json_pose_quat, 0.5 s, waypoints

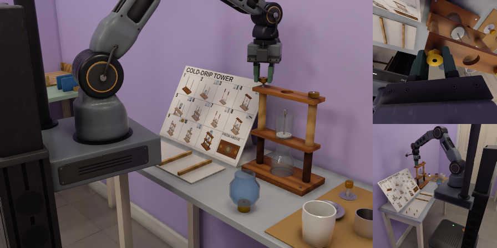R 558 -70 306, 0 0 -100, 63 -78 0, 29. Base. Camera -277 -985 588, 49 81 -33, 85 -52 -2
{"arm": {"position": [0.558, -0.070, 0.306], "rotation": [0.001, 0.943, 0.333, -0.002], "gripper": 0.029}, "base": [0.000, 0.000, 0.000]}

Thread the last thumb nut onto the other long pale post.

{"arm": {"position": [0.558, -0.070, 0.297], "rotation": [0.001, 0.987, 0.160, -0.002], "gripper": 0.001}}
